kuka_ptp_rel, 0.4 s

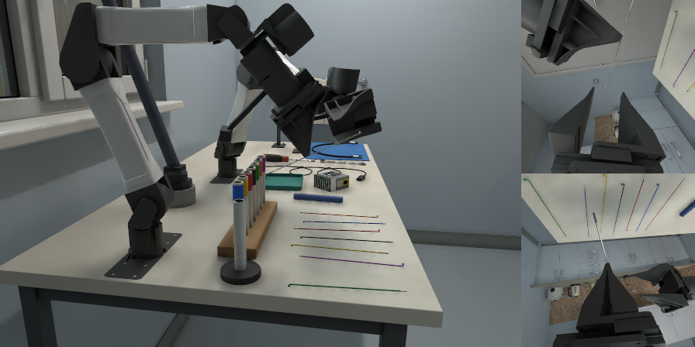R joints 8 -21 110 50 84 -4, 352 -245 198, 62 19 -76, -26 97 2, 0. L joints 39 29 91 -24 50 67, 415 -163 226, 20 -98 -8, 30 14 -94, 45. Camera 402 -955 335, -17 95 -24, 98 18 0

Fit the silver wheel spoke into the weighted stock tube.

R: GRIP(0.0)
L: PTP_REL {A1 1.16, A2 2.28, A3 -3.30, A4 0.70, A5 1.38, A6 -1.68}
L: GRIP(35.0)
